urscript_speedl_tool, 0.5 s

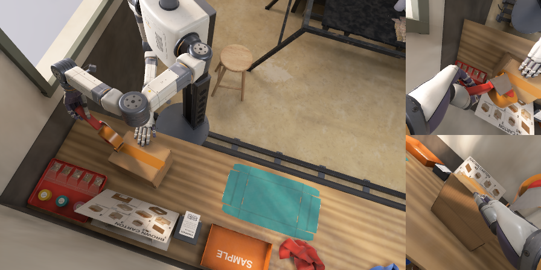R -208 1297 535, -4 93 -36, -10 -36 -93, 29, tips 55 104 75, 27 143 97, 4 154 101, -18 145 98, -40 123 85. L -432 1015 493, 38 62 -69, 56 -75 -36, 17, tips 12 -30 124, 16 -62 125, 5 -62 126, -12 -50 119, -27 -56 109. Base. Camera 2241, 6 92 38, 100 -6 0

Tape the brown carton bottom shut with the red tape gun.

speedl(in_tool([0.000, 0.000, 0.000, 0.00, 0.00, 0.00]), a=5) # right
rq_move(216) # right
set_thumb([0.000, 0.000, 0.000]) # right
set_index([0.002, 0.001, 0.000]) # right
set_middle([0.000, -0.003, 0.003]) # right
set_ring([0.000, -0.004, 0.005]) # right
set_little([0.000, 0.000, 0.000]) # right
speedl(in_tool([0.001, 0.000, 0.001, 0.00, 0.00, 0.00]), a=5) # left
rq_move(250) # left
set_thumb([0.000, 0.000, 0.000]) # left
set_index([0.000, 0.003, -0.002]) # left
set_middle([0.000, 0.000, 0.000]) # left
set_ring([0.000, -0.002, 0.001]) # left
set_little([0.000, 0.000, 0.000]) # left
set_base([0.000, 0.000, 0.000])
